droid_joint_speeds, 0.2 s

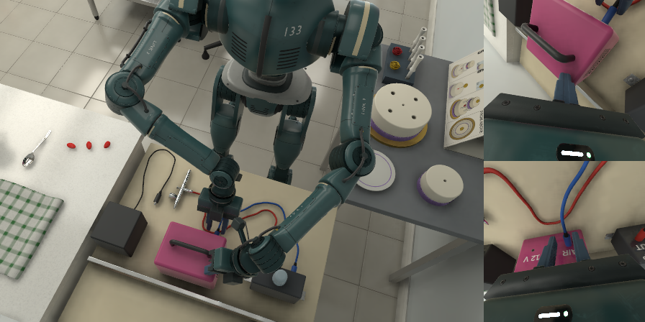R joints 84 13 -110 89 -118 66 -93, 508 -13 63, 36 0 -93, 0 100 0, 30. L joints 72 11 -72 45 -84 63 -143, 639 10 130, 14 -58 -80, -18 78 -60, 0. Torso joints 478. Base. Camera 827 100 1071, -47 -9 -88, -26 96 4

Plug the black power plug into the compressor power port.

[0.09, 0.24, 0.03, 0.56, -0.02, 0.27, 0.52, 0.75, 0.00, 0.00, 0.00, 0.00, 0.00, 0.00, 0.00, 1.00, 0.000, 0.000, 0.000, 0.00]
